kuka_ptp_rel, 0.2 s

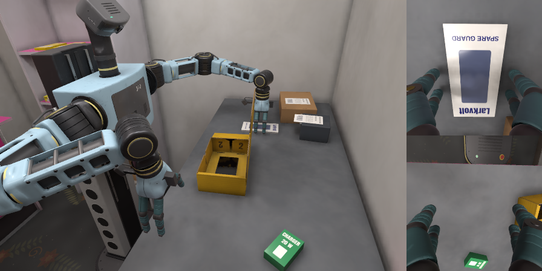R joints 116 89 -104 129 -73 91 131, 351 -291 914, 0 21 -98, 0 98 21, 112, tips 19 -66 131, 19 66 131, -19 66 131, -19 -66 131. L joints 90 60 -98 82 91 -82 -67, 523 375 801, -1 0 -100, -2 100 0, 104, tips 19 60 131, 19 -60 131, -19 -60 131, -19 60 131. Torso joints 582. Base. Camera 593 -657 1342, -29 82 -50, 95 29 -7

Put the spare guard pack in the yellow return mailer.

R: PTP_REL {A1 -0.01, A2 -0.05, A3 -0.01, A4 -0.03, A5 0.00, A6 -0.02, A7 0.01}
L: PTP_REL {A1 -0.64, A2 -0.04, A3 0.02, A4 -0.05, A5 -0.32, A6 0.69, A7 0.04}
L: GRIP(103.7)
